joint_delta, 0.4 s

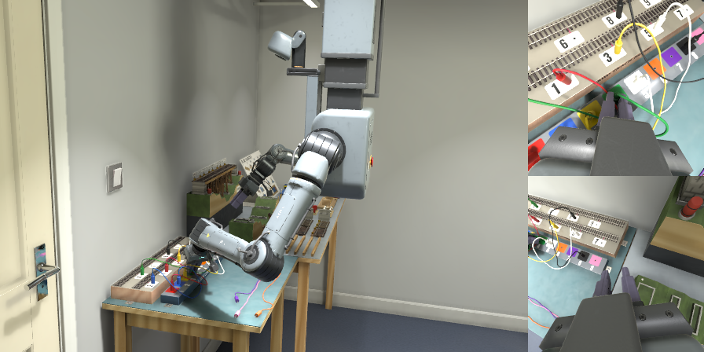R joints -3 58 4 120 -63 -21 72, 473 -329 195, 55 33 -76, 52 -85 1, 22. L joints 19 29 -39 99 -45 -42 49, 501 67 51, 44 -43 -79, -70 -71 0, 10. Torso joints 640. Base. Camera -160 1652 735, 24 -95 -20, -97 -25 3

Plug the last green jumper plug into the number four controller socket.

R553497428502511522309500 L498502500501506503496512 B500500500
